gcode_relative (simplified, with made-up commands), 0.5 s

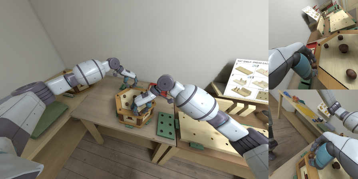R 488 48 182, -1 5 -100, -32 95 6, 28, tips 21 32 153, 34 82 155, 8 79 154. L 746 172 177, 2 -4 -100, -44 90 -5, 29, tips 21 -32 153, 34 -82 155, 9 -82 154. Base. Head 12 41. Camera 143 17 681, 73 15 -66, 21 -98 0

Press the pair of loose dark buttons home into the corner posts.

T1 G91 G1 X-8.9 Y23.1 Z2.9 A0.0 B0.0 C0.0 S29.3
T1 M100 (thumb) -0.1 2.4 0.0
T1 M100 (index) 0.0 -1.1 -0.1
T1 M100 (middle) 1.0 -2.7 0.0
T2 G91 G1 X11.3 Y-20.9 Z4.2 A0.0 B0.0 C0.0 S20.2
T2 M100 (thumb) -0.1 -4.2 -0.2
T2 M100 (index) 0.0 2.7 -0.2
T2 M100 (middle) 0.0 2.3 0.3
